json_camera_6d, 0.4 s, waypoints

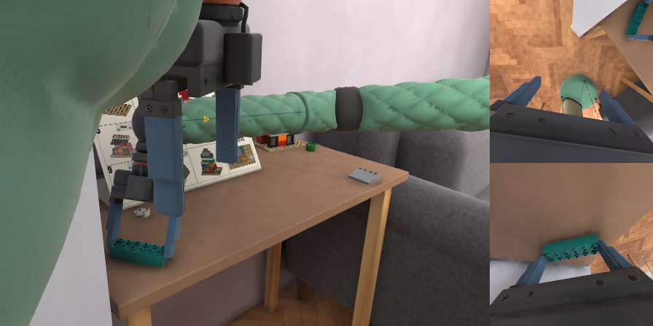R -174 137 642, -13 99 -8, 97 11 -23, 94. L -36 6 331, -2 94 34, 30 -32 90, 110. Base. Camera 1113, 3 -94 -34
{"right": {"position": [-0.174, 0.137, 0.642], "rotation": [0.220, 0.112, 0.969, 0.967, 0.107, -0.232], "gripper": 0.094}, "left": {"position": [-0.036, 0.006, 0.331], "rotation": [-0.954, -0.121, 0.274, 0.299, -0.315, 0.901], "gripper": 0.110}, "base": [0.000, 0.000, 0.000]}

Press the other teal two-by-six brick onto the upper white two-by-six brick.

{"right": {"position": [-0.144, 0.095, 0.672], "rotation": [0.276, 0.115, 0.954, 0.948, 0.131, -0.290], "gripper": 0.085}, "left": {"position": [-0.036, 0.007, 0.330], "rotation": [-0.954, -0.121, 0.274, 0.299, -0.316, 0.901], "gripper": 0.110}, "base": [0.000, 0.000, 0.000]}
